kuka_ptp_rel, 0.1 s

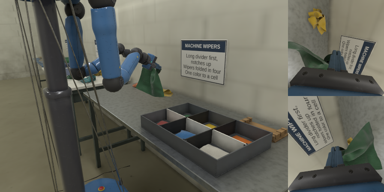R joints -38 -1 116 -26 -59 -51, 535 29 289, 86 19 -48, -50 10 -86, 2. L joints 0 -11 130 3 -60 -96, 536 206 304, 86 -4 -51, 51 -9 86, 2. Torso joints 815. Base. Camera -281 -1105 512, 50 82 -29, 85 -53 -5

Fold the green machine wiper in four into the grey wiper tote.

R: GRIP(17.1)
L: GRIP(0.0)
